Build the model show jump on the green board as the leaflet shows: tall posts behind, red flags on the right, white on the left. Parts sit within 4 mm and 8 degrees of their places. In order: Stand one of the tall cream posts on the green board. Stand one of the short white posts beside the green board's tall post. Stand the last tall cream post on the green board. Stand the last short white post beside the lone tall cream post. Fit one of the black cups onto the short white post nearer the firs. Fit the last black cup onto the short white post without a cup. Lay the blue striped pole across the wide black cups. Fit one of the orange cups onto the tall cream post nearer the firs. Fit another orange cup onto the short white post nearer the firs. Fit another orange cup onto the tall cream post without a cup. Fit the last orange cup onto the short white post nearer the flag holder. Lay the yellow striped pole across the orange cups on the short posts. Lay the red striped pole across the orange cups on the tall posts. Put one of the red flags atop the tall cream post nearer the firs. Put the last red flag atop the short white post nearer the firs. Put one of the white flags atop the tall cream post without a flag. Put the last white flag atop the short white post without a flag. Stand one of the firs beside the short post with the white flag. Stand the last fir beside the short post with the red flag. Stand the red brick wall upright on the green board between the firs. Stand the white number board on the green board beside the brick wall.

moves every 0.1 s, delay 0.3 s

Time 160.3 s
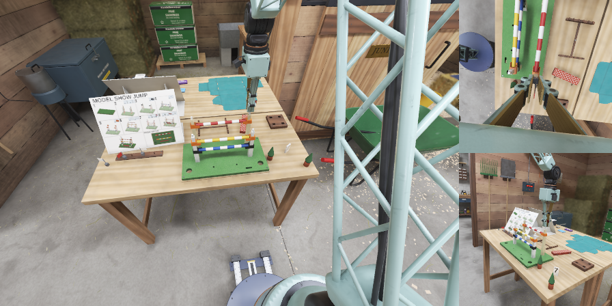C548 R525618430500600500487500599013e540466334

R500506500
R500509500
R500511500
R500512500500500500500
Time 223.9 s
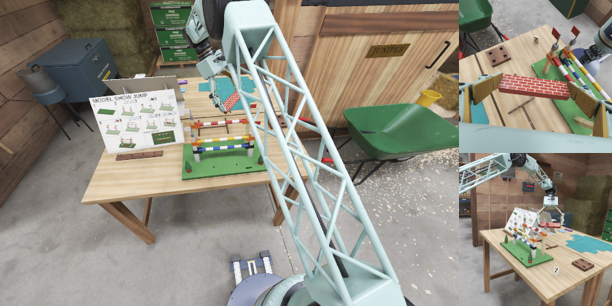C548 R503625451544587476447504416169e505511368

R484488451506518517500
R486491448505519517500
R488494447505520517500
R491500447505520515500
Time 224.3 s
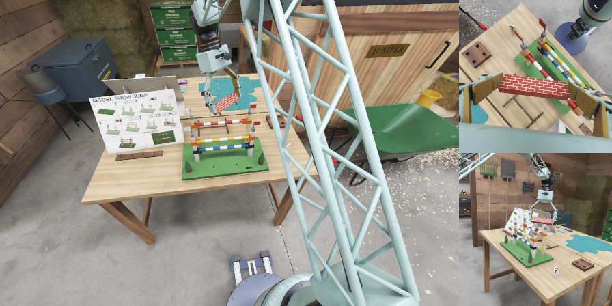C548 R496620433519596479429499430169e515486351

R496505446507520513500
R500513447510519510500
R503521450512517507500
R505528457514515504500
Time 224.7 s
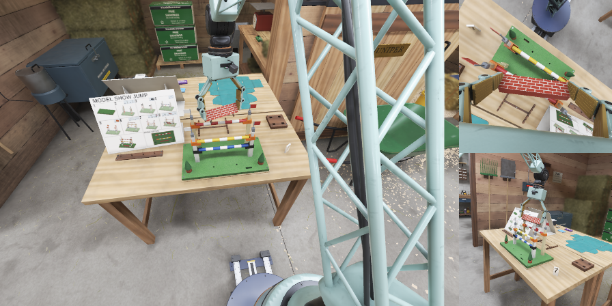C548 R492620408492599490412488455169e525466330

R505533466514513502500
R503535474514511502500
R501538483514508500500
R501539490515505499500
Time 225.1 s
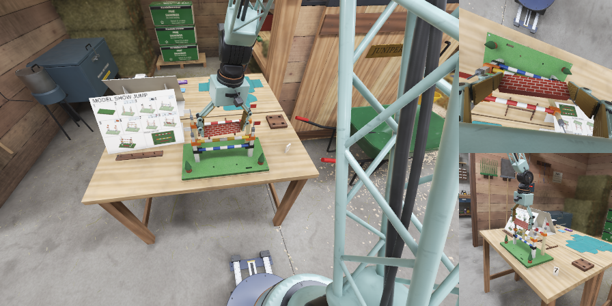C548 R493631393486598511405490471169e529455315

R500540496515504498500
R501543499514504499500
R502545501514505499500
R502544502512506499500
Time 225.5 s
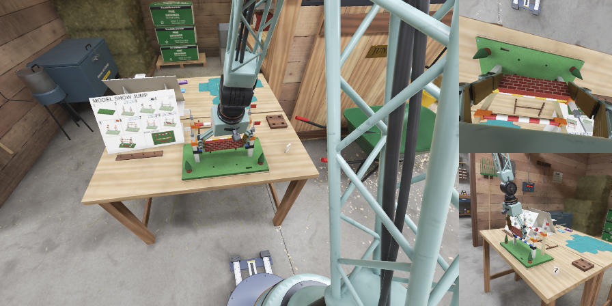C548 R494650387489593535402496479169e521459318

R503540502508505498500
R503532502504503499500
R501523501
R500512500
